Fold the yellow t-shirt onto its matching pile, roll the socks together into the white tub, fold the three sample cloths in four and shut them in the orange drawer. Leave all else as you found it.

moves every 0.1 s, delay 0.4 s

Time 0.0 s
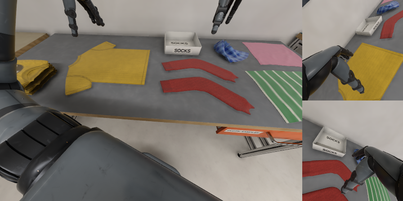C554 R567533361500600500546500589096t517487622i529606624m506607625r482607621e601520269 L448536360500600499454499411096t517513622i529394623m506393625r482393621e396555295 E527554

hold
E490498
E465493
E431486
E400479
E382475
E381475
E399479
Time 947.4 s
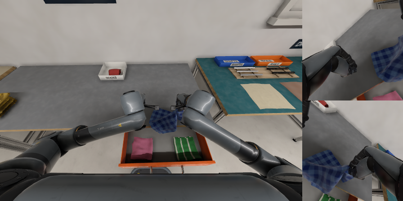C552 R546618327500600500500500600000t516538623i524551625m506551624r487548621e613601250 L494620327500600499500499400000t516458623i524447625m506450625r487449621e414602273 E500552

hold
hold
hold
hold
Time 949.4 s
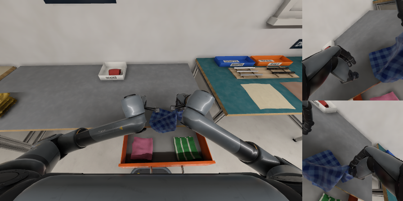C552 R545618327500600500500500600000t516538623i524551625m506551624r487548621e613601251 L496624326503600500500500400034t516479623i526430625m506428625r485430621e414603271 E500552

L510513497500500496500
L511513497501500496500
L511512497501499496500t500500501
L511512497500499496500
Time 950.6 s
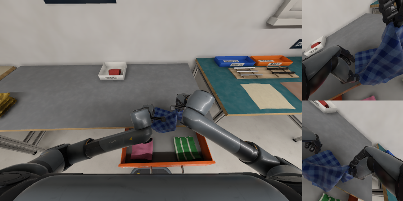C552 R545618327500600500500500600000t516538623i524551625m506551624r487548621e613601251 L509639323519598500503500400042t517483624i526424625m506424624r485424621e419610264 E500552

hold
L500501499
L501503499e499499502
L501505500500500499500
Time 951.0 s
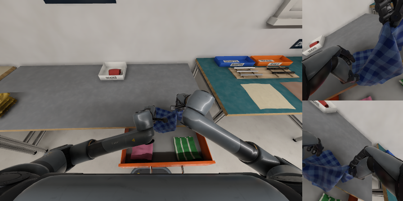C552 R545618327500600500500500600000t516538623i524551625m506551624r487548621e613601251 L512641322520598500503500400042t517483624i526424625m506424624r485424621e420611263 E500552

L501505501
L501506500
L502506499
L501505500500499500500
L501505500
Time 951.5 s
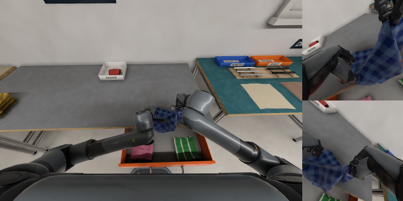C552 R545618327500600500500500600000t516538623i524551625m506551624r487548621e613601251 L512642322521598500503499400042t517483624i526424625m506424624r485424621e420611264 E500552

L501506500
L501506500
L502505500
L502505499
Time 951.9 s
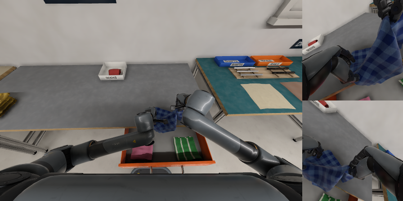C552 R545618327500600500500500600000t516538623i524551625m506551624r487548621e613601251 L512644322521598500504500400042t517483624i526424625m506424624r485424621e420611263 E500552

L501505499
L501506500
L501506500
L501506500
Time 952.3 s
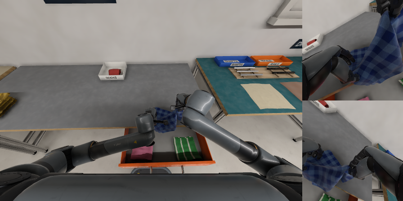C552 R545618327500600500500500600000t516538623i524551625m506551624r487548621e613601251 L513647322521598500504499400042t517483624i526424625m506424624r485424621e421612262 E500552

L501505500
L501504500
hold
hold
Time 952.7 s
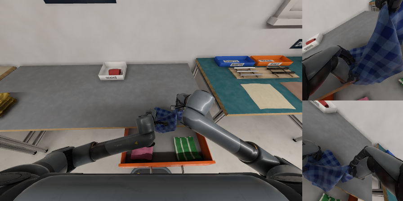C552 R545618327500600500500500600000t516538623i524551625m506551624r487548621e613601251 L514649322521598500504499400042t517483624i526424625m506424624r485424621e421612262 E500552

hold
L500500500500500502500
L500501501500500504500
L500501502500500506500
L500501502500500506500
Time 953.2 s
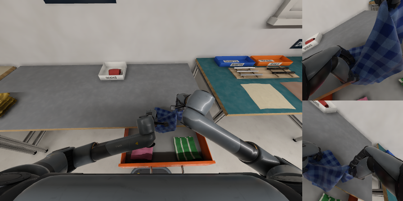C552 R545618327500600500500500600000t516538623i524551625m506551624r487548621e613601251 L514651322521598500504499400042t517483624i526424625m506424624r485424621e422613261 E500552

hold
hold
L500500500
hold
